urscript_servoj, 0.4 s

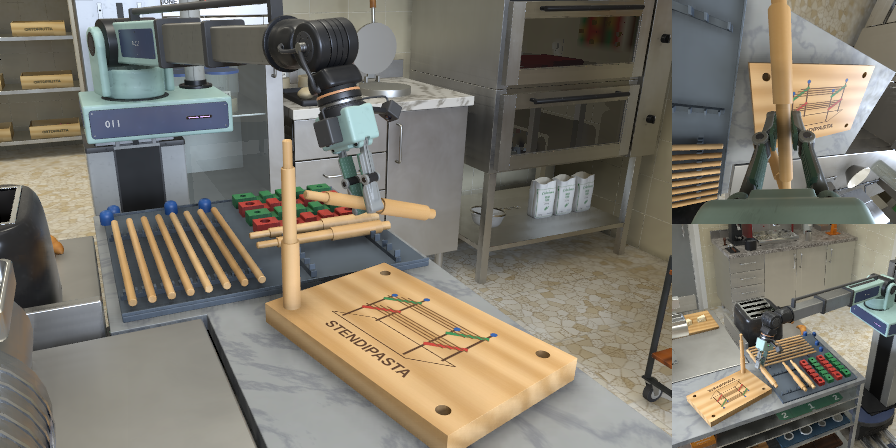R joints -13 93 184 184 3 -73 -97, 932 212 149, 34 13 -93, 88 31 36, 16. Torso joints 701. Base. Camera 1680 -160 437, -86 37 -36, 40 92 0
servoj([-0.2227, 1.6316, 0.184, 0.184, 0.0559, -1.2676, -1.6948])
rq_move(212)
set_torso([0.701])
set_base([0.000, 0.000, 0.0000])

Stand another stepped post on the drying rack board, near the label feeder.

servoj([-0.2344, 1.6470, 0.205, 0.205, -0.1368, -1.1047, -1.8807])
rq_move(255)
set_base([0.000, 0.000, -0.0002])
